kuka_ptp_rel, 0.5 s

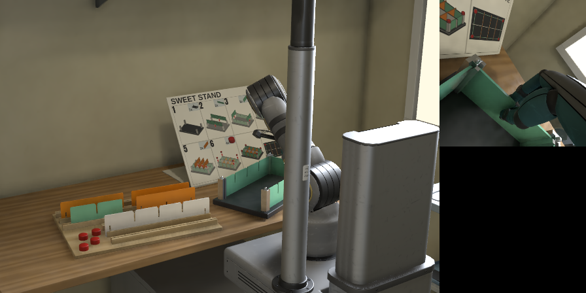R joints -9 43 -45 92 2 24 47, 522 -286 908, 4 -4 -100, 37 -93 5, 0, tips 13 32 104, 17 43 105, 4 44 106. Torso joints 531. Base. Camera -1020 942 1597, 81 -50 -30, -53 -85 0

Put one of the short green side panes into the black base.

PTP_REL {A1 -0.44, A2 -2.32, A3 -0.68, A4 -0.61, A5 -0.71, A6 2.35, A7 -0.94}
GRIP(16.2)
SET_thumb({thumb_x -0.8, thumb_y -11.4, thumb_z 0.5})
SET_index({index_x -0.4, index_y 12.7, index_z 0.6})
SET_middle({middle_x 0.0, middle_y 10.9, middle_z 0.2})
